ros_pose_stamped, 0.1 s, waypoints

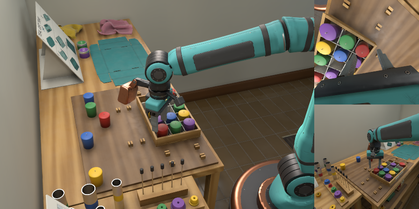R 604 18 94, 0 0 -100, 40 92 0, 57. Camera 538 885 827, 7 -80 -60, -100 -8 -1
pose: {position: {x: 0.6040, y: 0.0178, z: 0.0939}, orientation: {x: 0.202, y: 0.979, z: -0.001, w: 0.001}}
gripper: {position: 0.0566}

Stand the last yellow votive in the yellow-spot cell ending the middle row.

pose: {position: {x: 0.6772, y: 0.0989, z: 0.1027}, orientation: {x: 0.204, y: 0.979, z: -0.001, w: 0.001}}
